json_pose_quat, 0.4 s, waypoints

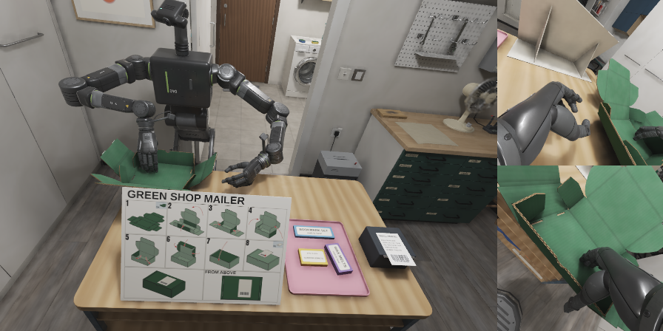R 450 -54 885, -15 -4 -99, 96 25 -16, 90, tips 15 -7 125, 21 100 125, 5 96 125, -12 101 121, -28 100 105. L 574 263 936, -2 -94 -34, -100 2 0, 33, tips 17 -24 120, 17 -84 129, 5 -60 112, -11 -43 98, -24 -36 81. Base. Camera 1321 270 1564, -79 8 -61, 2 99 10
{"right": {"position": [0.450, -0.054, 0.885], "rotation": [0.048, -0.609, -0.789, 0.064], "gripper": 0.090, "thumb": [0.015, -0.007, 0.125], "index": [0.021, 0.100, 0.125], "middle": [0.005, 0.096, 0.125], "ring": [-0.012, 0.101, 0.121], "little": [-0.028, 0.100, 0.105]}, "left": {"position": [0.574, 0.263, 0.936], "rotation": [0.411, 0.572, -0.585, 0.402], "gripper": 0.033, "thumb": [0.017, -0.024, 0.120], "index": [0.017, -0.084, 0.129], "middle": [0.005, -0.060, 0.112], "ring": [-0.011, -0.043, 0.098], "little": [-0.024, -0.036, 0.081]}, "base": [0.000, 0.000, 0.000]}

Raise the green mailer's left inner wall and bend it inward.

{"right": {"position": [0.444, -0.056, 0.872], "rotation": [0.064, -0.608, -0.787, 0.083], "gripper": 0.089, "thumb": [0.015, -0.005, 0.124], "middle": [0.004, 0.098, 0.128], "ring": [-0.013, 0.101, 0.121]}, "left": {"position": [0.575, 0.263, 0.935], "gripper": 0.096, "thumb": [0.015, 0.012, 0.123], "index": [0.021, -0.106, 0.124], "middle": [0.004, -0.106, 0.126], "ring": [-0.013, -0.104, 0.122], "little": [-0.027, -0.100, 0.104]}}
